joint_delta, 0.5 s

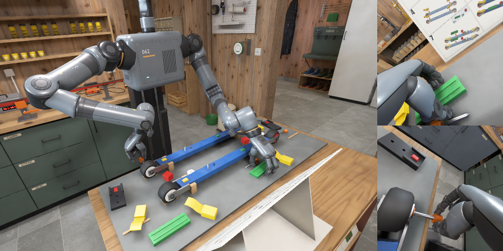R joints 36 74 -74 128 -120 91 -3, 256 -228 51, 0 26 -97, -37 -90 -24, 3, tips 16 33 123, 25 61 125, 6 44 63, -13 42 57. L joints 19 16 -30 84 1 -61 39, 623 140 28, 0 0 -100, -100 -2 0, 53, tips 17 -12 124, 27 -82 125, 6 -82 124, -13 -40 67. Torso joints 791. Base. Camera 1001 -462 576, -74 50 -45, 59 81 -6

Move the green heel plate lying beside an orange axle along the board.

R522481514449519505466497t505516495i499485494m500500500r500500500 L500500500500500500500501t500501500i500500500m500500501r500500500 B500500500
